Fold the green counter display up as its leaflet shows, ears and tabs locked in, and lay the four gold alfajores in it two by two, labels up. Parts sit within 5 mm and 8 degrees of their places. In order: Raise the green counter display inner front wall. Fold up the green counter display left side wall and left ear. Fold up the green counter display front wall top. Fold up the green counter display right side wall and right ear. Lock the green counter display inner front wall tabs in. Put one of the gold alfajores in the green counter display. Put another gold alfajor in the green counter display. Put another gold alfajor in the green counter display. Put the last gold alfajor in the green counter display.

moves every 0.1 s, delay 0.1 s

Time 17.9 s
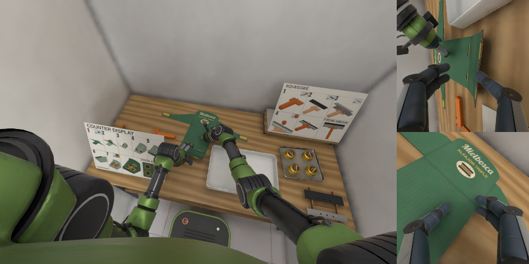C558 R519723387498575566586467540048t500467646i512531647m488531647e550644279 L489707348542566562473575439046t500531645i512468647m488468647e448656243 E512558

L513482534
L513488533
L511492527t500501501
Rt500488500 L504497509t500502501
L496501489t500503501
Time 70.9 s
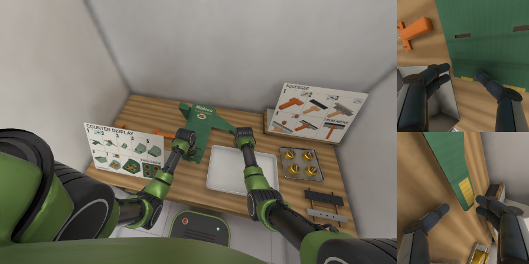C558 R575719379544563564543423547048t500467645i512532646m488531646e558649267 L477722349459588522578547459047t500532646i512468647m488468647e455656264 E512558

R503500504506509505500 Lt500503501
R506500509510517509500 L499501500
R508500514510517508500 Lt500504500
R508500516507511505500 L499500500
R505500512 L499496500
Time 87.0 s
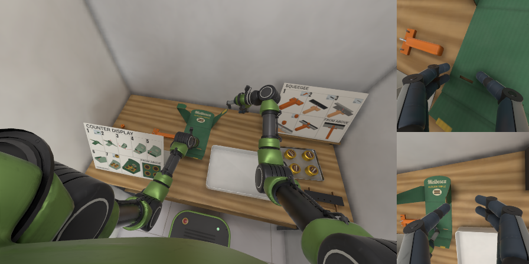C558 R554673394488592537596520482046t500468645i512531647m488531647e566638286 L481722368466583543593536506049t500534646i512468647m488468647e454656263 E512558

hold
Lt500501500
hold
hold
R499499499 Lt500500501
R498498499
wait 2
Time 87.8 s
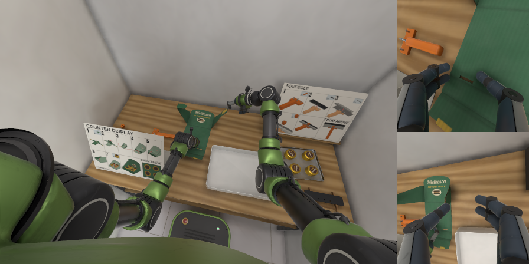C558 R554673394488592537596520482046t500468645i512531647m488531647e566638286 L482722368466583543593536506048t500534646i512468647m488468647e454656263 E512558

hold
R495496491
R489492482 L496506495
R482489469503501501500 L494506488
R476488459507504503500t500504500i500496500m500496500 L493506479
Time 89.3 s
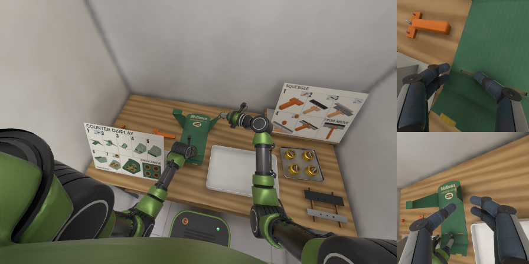C558 R541672376483579559590536477023t500481644i512520646m488520646e560653255 L479723354465583543593537506045t500530645i512468647m488468647e449656250 E512558

Rm500502501 Lt500509501
hold
Lt500509501
L499504496t500510502
R501499499
hold
Lt500511501
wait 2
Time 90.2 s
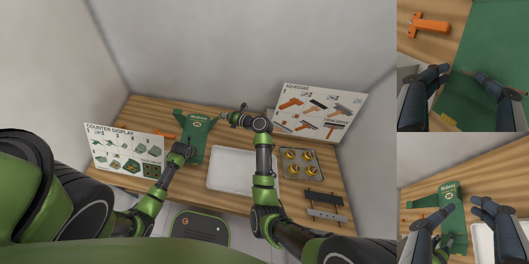C558 R541672376483579559590536477027t500477645i512522647m488522647e560653255 L479723354465583543593537506046t500532645i512468647m488468647e449656250 E512558

R498504508500499500500t500501500i500499500m500499500 Lt500511501
R496508516500497500500t500506499i500495499m500495499
R494511523500496501500t500502500i500498500m500498500 Lt500512501
R494512526500495501500t500506498i500495498m500495498
R494513524501496501500t500499500i500500501m500500501
R494513521501496501500t500503501i500497501m500497501 Lt500512501
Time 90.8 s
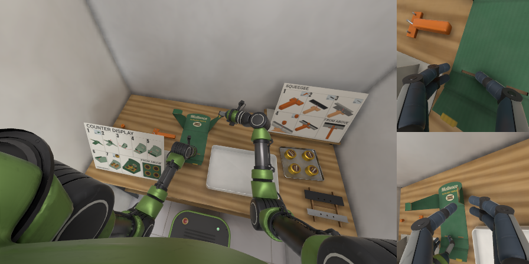C558 R539676384480579558591537481019t500482644i512518646m488518646e561651264 L479723354465583543593537506047t500532645i512468647m488468647e449656250 E512558

R495513516i500497501m500497501
R496512512t500503501i500495500m500495500
R497509507500500500500t500505500i500494500m500494500 Lt500513501
Rt500506500i500495500m500494500
Rt500506500i500494500m500494500
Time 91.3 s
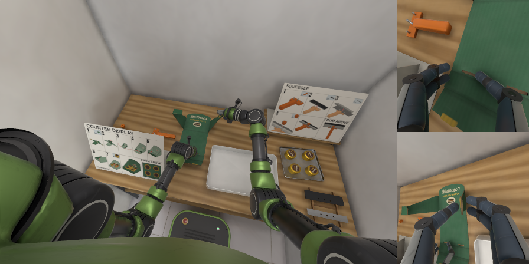C558 R537681389478579558591538484012t500485646i512514647m488514647e561649268 L479723354465583543593537506047t500532645i512468647m488468647e449656250 E512558

Rt500505500i500494500m500494500
Rt500506500i500494500m500494500 Lt500513501
Rt500502499i500498499m500498499
Rt500507496i500495497m500496497
Rt500511493i500491495m500492495
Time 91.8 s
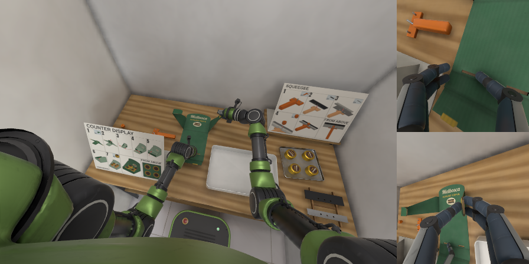C558 R537681390478579558591538483000t500491646i512508648m488507647e561649269 L479723354465583543593537506047t500532645i512468647m488468647e449656250 E512558

Rt500512494m500491496 Lt500514501
R500500500500500498500i500491496m500491496
R496498500498500489500
R491497501497500478500 L500505497
R486497502495500468500
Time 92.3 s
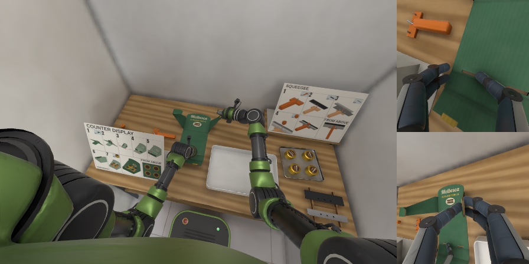C558 R537681390481580557592534483000t500492644i512508646m488507646e560648269 L479723354465583543593537506047t500533645i512468647m488468647e449656250 E512558

R483498502495500462500
R481501502494500458500
R481505502494500457500
R481509503494500456500
R481514503495500456500
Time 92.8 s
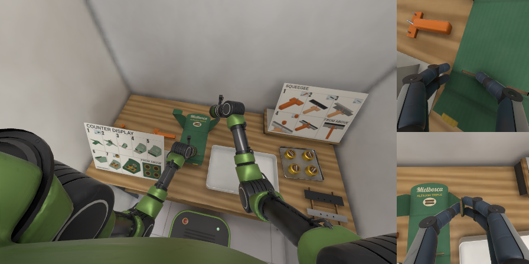C558 R532681391524583551597482483000t500492644i512507646m488508646e551645276 L479723354465583543593537506048t500533645i512468647m488468647e449656250 E512558

R483519502495499457500 Lt500514502
R486523501495498459500
R490525500495498463500
R494524499496498468500i500494497 Lt500514501
R497519498497498479500
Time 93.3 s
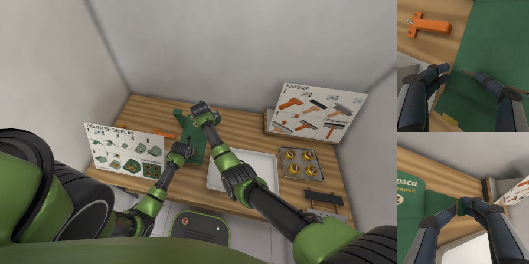C558 R527688392567558546569429487000t500491645i512506646m488511646e536636286 L479722354465583543593536506048t500533646i512468647m488468647e449656250 E512558

R498511498499499491500
R499501499500500504500
R501492499502500515500
R503486498503501524500
R505481498504501529500t500508496i500496498m500488496
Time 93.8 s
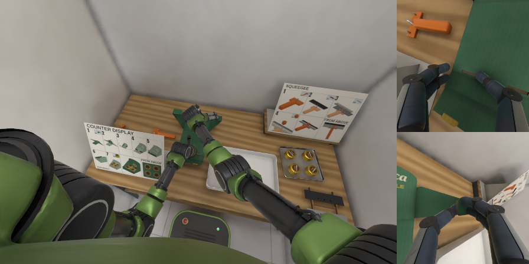C558 R526690392574549546559420489000t500492645i512506646m488513647e532632288 L479722354465583543593536506048t500533646i512468647m488468647e450656250 E512558

R507481498504501529500t500503499i500499500m500497499
R507484498503500526500t500499500i500501500m500502500
R505488498502500521500t500498500i500502500m500504500
R504490499502501517500t500497500i500503500m500505500
R502492499502501514500t500496500i500504500m500506500 Lt500514500
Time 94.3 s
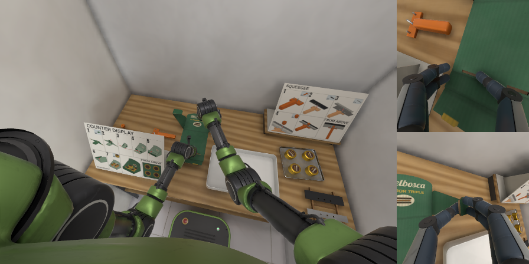C558 R527684392553571548584447485003t500490645i512508646m488513647e541640281 L479722354465583543593536506048t500533646i512468647m488468647e449656250 E512558

R502493499501501513500t500488500i500512500m500511500
R502494498501500512500t500488500i500513501m500508500
R502493498501500512500t500496500i500505501m500499500
R500490495501500509500t500492500i500508500m500504499
R499485493500501508500t500492500i500508500m500506499
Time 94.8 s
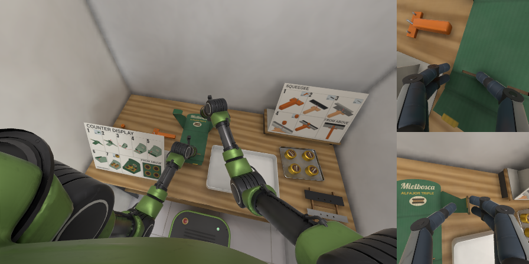C558 R528681391539578549592464484025t500479645i512520647m488522647e546642279 L479722354465583543593536506048t500533645i512468647m488468647e449656250 E512558

R499476488498500510500m500507500 Lt500513501
R504470487496500515500t500497500i500503500m500503500
R518475495493498524500t500496500i500505500m500505500 Lt500513502
R533486505490497532500t500496500m500504500
R538494511490497534500
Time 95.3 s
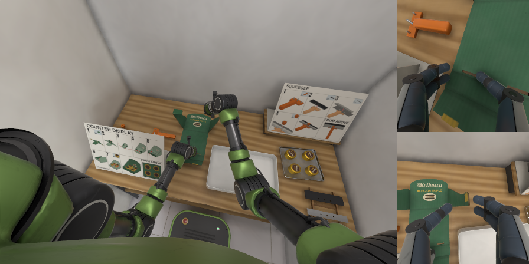C558 R530672388519587545598486486041t500470645i512528647m488529646e552643279 L479722354465583543593536506048t500534645i512468647m488468647e450656250 E512558

R535498511492497530500
R523498507495498519500
R512498503
R504498501499500503500
hold
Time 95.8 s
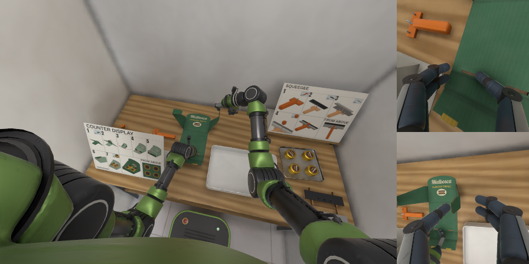C558 R539671391489593536598516489046t500468645i512531647m488531646e560640284 L478722354465583543593537506047t500533646i512468647m488468647e449656250 E512558

R500500500
hold
hold
Lt500514501
R500501499
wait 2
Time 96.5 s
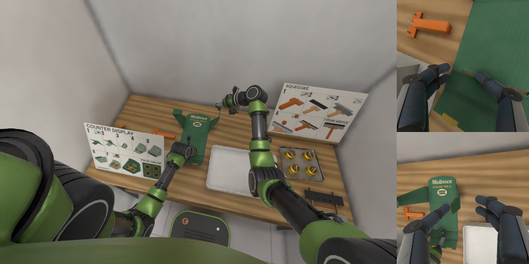C558 R539671391489593536598516488046t500468645i512531647m488531646e560640284 L479722354465583543593536506048t500533646i512468647m488468647e449656250 E512558

R500500500
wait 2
Lt500514500
R506502498501499501500
R517507496503499502500
R520514496505499503500
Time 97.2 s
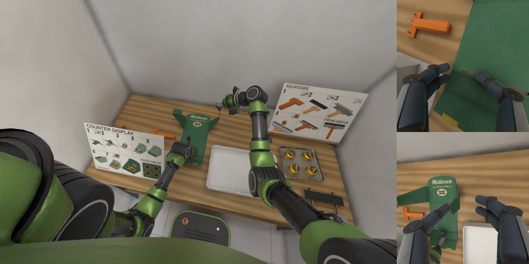C558 R540672391488592537598517489046t500468645i512531647m488531646e561640284 L479722354465583543593536506048t500533645i512468647m488468647e449656250 E512558

R513521497506499502500
R495520499505499501500
R476511502
R460502506502500499500 Lt500514502
R449499508501501498500
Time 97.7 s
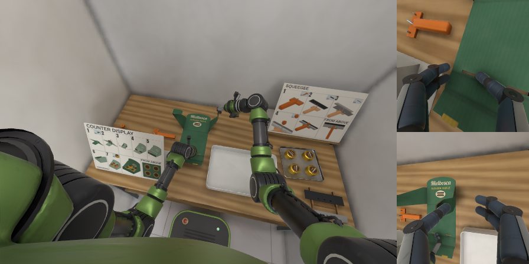C558 R537678391486590542598519491046t500468645i512531647m488531646e560642281 L478723354465583543593537506048t500533645i512468647m488468647e449656250 E512558

R444499509 Lt500513502
R443501509500501498500
R446505509500501498500
R450511508500501498500
R454515507500501498500
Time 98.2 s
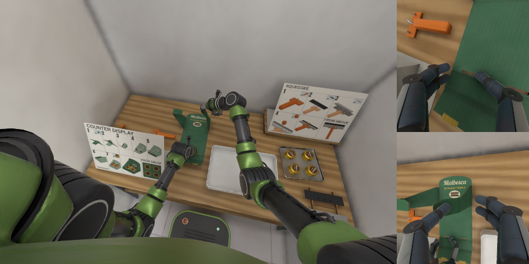C558 R517679395489590542598516490046t500468645i512531647m488531646e553640284 L479722354465583543593536506048t500533646i512468647m488468647e449656250 E512558

R457520506
R459521506500501499500
R460522506
R468521505500500499500
R483519502500500499500
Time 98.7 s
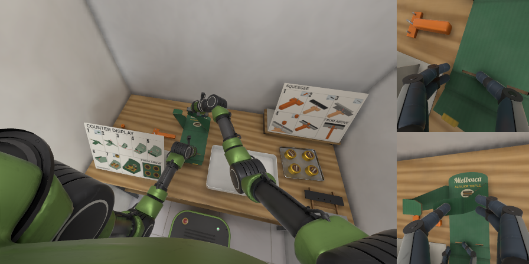C558 R498688398492591542598514489046t500468645i512531647m488531646e543634290 L479722354465583543593536506048t500533646i512468647m488468647e449656250 E512558

R501513498
R517505496
R527500494t500505500i500495500m500495500
R531498494
R531499494t500505500i500495500m500495500
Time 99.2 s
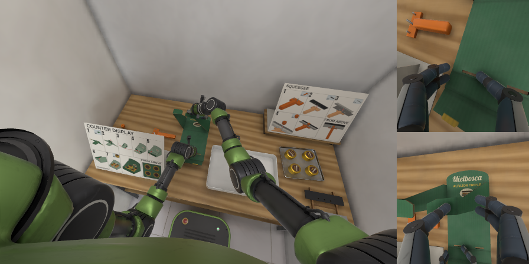C558 R503691397493590542598513489040t500471645i512528647m488528646e545636288 L479722354465583543593536506048t500533646i512468647m488468647e449656250 E512558

R531500494500501499500i500498500m500498500
R526503494498501497500t500506499i500495499m500495499
R522507495496502495500i500496499m500496499 Lt500512501
R517512496495503494500
hold
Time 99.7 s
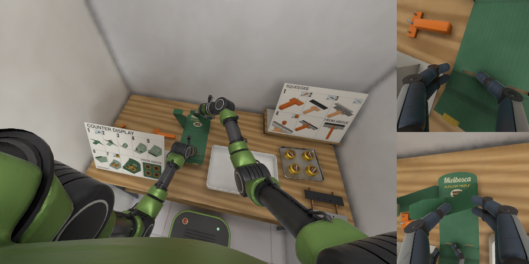C558 R512689396495591541598511487039t500467646i512523646m488523646e549638287 L479722355465583544593536506049t500535646i512468647m488468647e450656251 E512558

hold
R508514497497501496500t500513498 Lt500510501
hold
R507514498 Lt500509501
hold
hold
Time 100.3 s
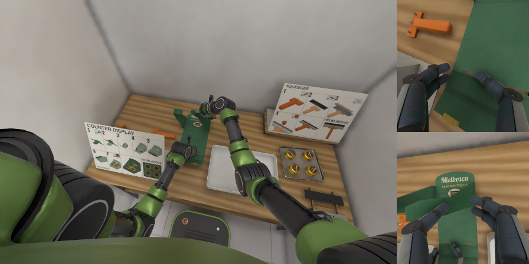C558 R513689396496592540598511486042t500463646i512522646m488522646e549638287 L479722355465583544593536506049t500534646i512468647m488468647e450656251 E512558

Lt500509500
hold
Lt500508500
Lt500508501
hold
hold
hold
Lt500507501
hold
hold
Lt500507502
hold
Lt500507502
Lt500507501
hold
Lt500507501
hold
hold
Lt500506501
hold
Lt500506500
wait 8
Lt500505501
hold
hold
hold
hold
hold
hold
hold
Lt500505502
Rt500507500i500507501m500507501
R504509498t500508500
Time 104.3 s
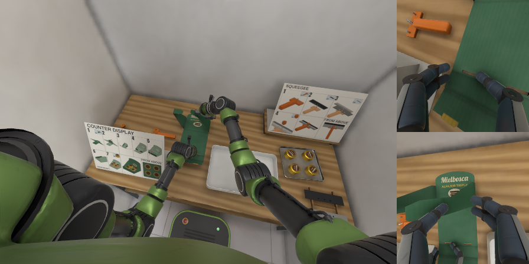C558 R513689396496592540598511486042t500463646i512522646m488522646e549638287 L479722355465583544593536506048t500533646i512468647m488468647e450656251 E512558

R500502499498500496500t500510500 Lt500505501
R497495500498500497500t500515499
R495489501499500498500t500515498i500501500
R500482500t500513498
R507475499 Lt500507501
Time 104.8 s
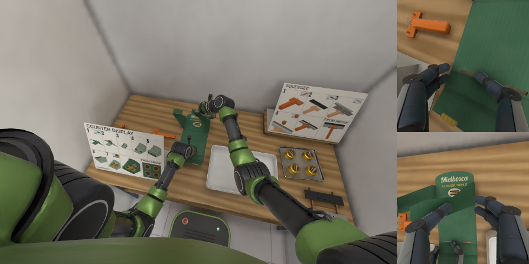C558 R512687396497592538599509485037t500475645i512529647m488529646e548637287 L479722354465583543593536506046t500531646i512468647m488468647e449656250 E512558

R513468497t500498500
R516465496501500498500t500495501i500499500m500499500 Lt500508501
R517461494502501497500
R517460491503501494500t500502501i500497500m500497500
R520466479507502487500i500495500m500495500 Lt500508500
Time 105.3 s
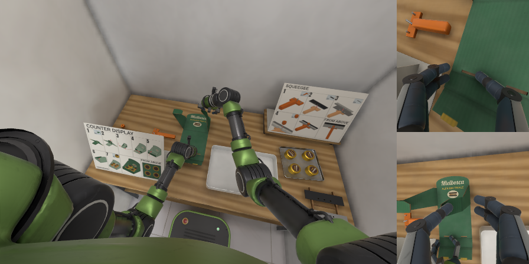C558 R517674394500592540599507485039t500472645i512528647m488528646e549638286 L479722354465583543593536506047t500532646i512468647m488468647e449656250 E512558

R524476467510502481500t500504500i500495500
R523493471509502481500t500501500i500499500m500499500
R519508484507501486500t500505499i500497500m500497500 Lt500508501
R511512496t500501500i500498500m500498500 Lt500508501
Rt500503499i500497499
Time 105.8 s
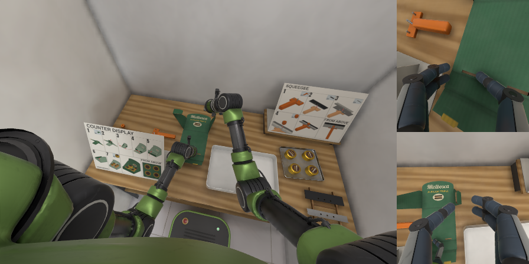C558 R526668386519585550598488483028t500478645i512524646m488524646e550645276 L479723354465583543593536506048t500533645i512468647m488468647e449656250 E512558

Rt500499500i500499500
Lt500508502
hold
R500500499
R499503502500500499500
R495509506499500496500t500506499i500496499m500496499
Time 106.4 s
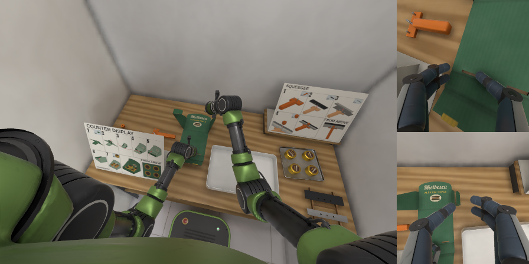C558 R527670386520584550598487483027t500478645i512522646m488522646e550645275 L479722354465583543593536506047t500533645i512468647m488468647e449656250 E512558

R493514510499500495500t500504500i500495500m500496500
R493516512499500495500t500504500m500496500 Lt500509501
R496517511500500496500t500503501i500496501m500496501
R499515510i500496500m500496500
R502512507500500499500t500504500i500495500m500495500
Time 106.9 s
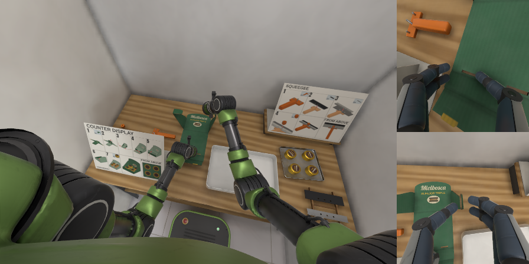C558 R525676391526583549597480483017t500483645i512517647m488518647e548643278 L479722354465583543593536506047t500533645i512468647m488468647e449656250 E512558

Rt500505500i500495500m500495500
R502504501t500505500i500495500m500495500
Rt500505500i500495500m500495500
Rt500505500i500495500m500495500
Rt500505500i500495500m500495500
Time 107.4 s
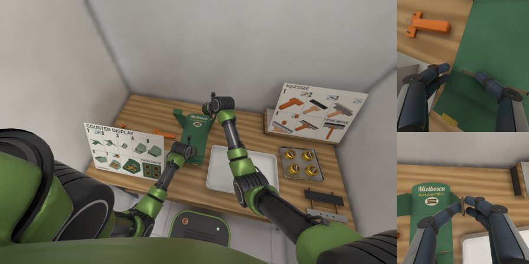C558 R526678392526583549596480483003t500490645i512510647m488511647e548643279 L479722354465583543593536506047t500533645i512468647m488468647e449656250 E512558

Rt500505500i500495500m500495500 Lt500510501
Rt500503499i500497499m500498499
Rt500509495i500493496m500493496
Rt500515491i500488494m500489494
Rt500517491i500487494m500487494
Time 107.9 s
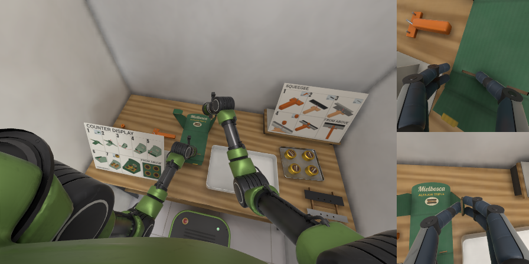C558 R526678392526583549596480483000t500492646i512508647m488508647e548643279 L479722354465583543593536506048t500533645i512468647m488468647e449656250 E512558

Ri500486494
Rt500515492
hold
R500501499500500494500
R500505499499499483500
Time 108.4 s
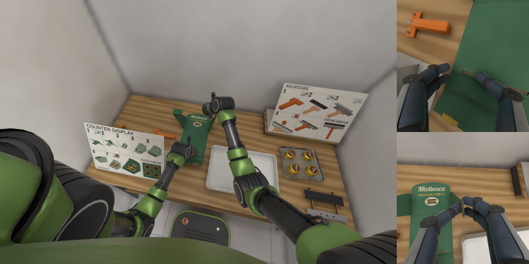C558 R526678392526583549596480483000t500493645i512508647m488507646e548643279 L479722354465583543593536506048t500533645i512468647m488468647e449656250 E512558

R499510499499498472500
R501517499498498463500
R503524498498497460500
R506529497499496460500
R508530496499495465500
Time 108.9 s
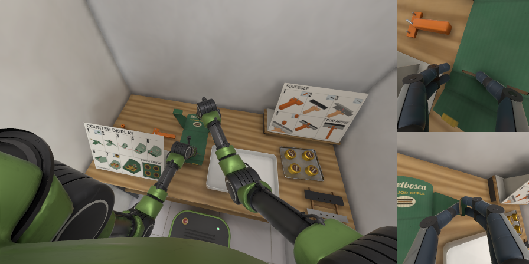C558 R528685392561562549576436487000t500493645i512506646m488509646e539639282 L479722354465583543593536506048t500533645i512468647m488468647e449656250 E512558

R509529496500495472500
R510526496500495478500
R509524497500496484500i500489495
R507519497500497488500
R504513498
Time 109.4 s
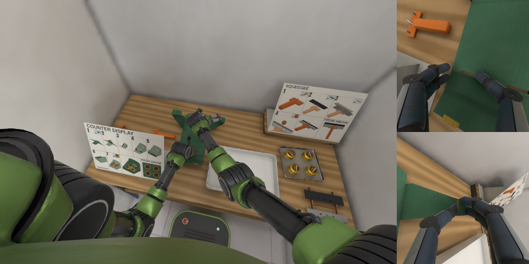C558 R532694391575541552553416490000t500492645i512506646m488510646e534636284 L479723354465583543593536506047t500533645i512468647m488468647e449656250 E512558

hold
Rm500484494
R500502499500499501500 Lt500511502
hold
hold
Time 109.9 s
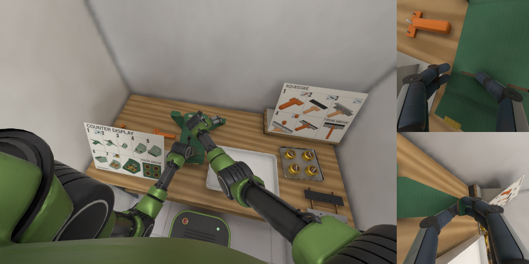C558 R532696391576537553549413491000t500492645i512506646m488510646e534635285 L479722354465583543593536505047t500533645i512468647m488468647e449656250 E512558

R497494500500498512500t500513494i500491496m500487495
R495485501500497524500t500505498i500497499m500495499 Lt500511501
R493477501500499531500t500499500i500501500m500501500
R492473501500500533500
R493474501500502530500t500499499i500502500m500501500
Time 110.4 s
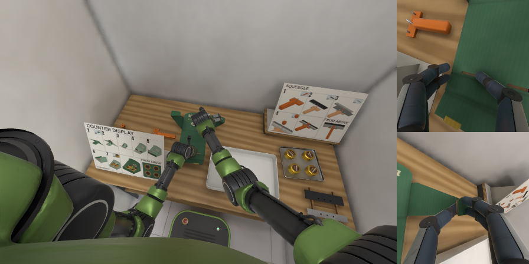C558 R530690391562557554571430492002t500490646i512507647m488511647e540641280 L479722354465583543593536505048t500533646i512468647m488468647e449656250 E512558

R496477500499502526500t500498499i500502500m500502500
R498480499499502522500t500493500i500509500m500507500
R500481498498502520500t500495500i500506500m500505500 Lt500511501
R498478496499502517500t500489500i500512500m500511500
R498474494498502515500t500485500i500515500m500515500
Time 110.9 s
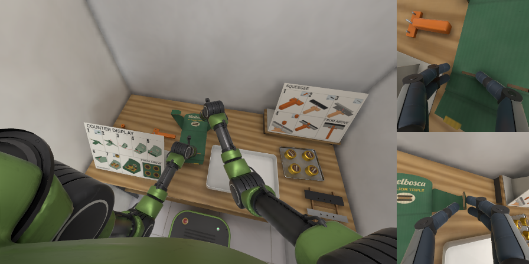C558 R529683391543574551589455491014t500484645i512514647m488517647e544642279 L479722354465583543593536505048t500533646i512468647m488468647e449656250 E512558

R501470493497501518500m500511500
R509470496495499524500t500498500i500503500m500501500
R522480503493498531500t500495500i500506500m500504500
R533491511491497536500
R536498514491497534500
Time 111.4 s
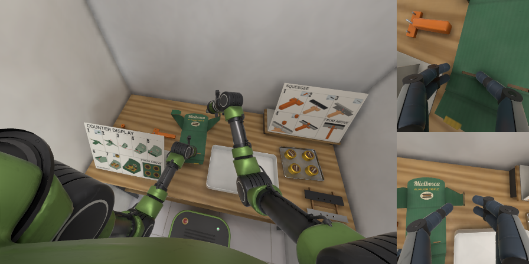C558 R531673390517587546599485493039t500472645i512527647m488528647e550643280 L479722354465583543593536505048t500533646i512468647m488468647e449656250 E512558

R532500513493497529500
R520500508496498519500
hold
Lt500512501
hold
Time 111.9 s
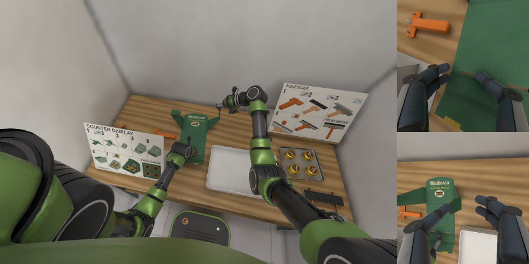C558 R540673394486591539599517496046t500468645i512531647m488531647e561639286 L479722354465583543593536505047t500533645i512468647m488468647e449656250 E512558

hold
hold
R513503499503499503500t500498500i500502500m500502500
R523508498507498505500
R524518497507498505500t500498500
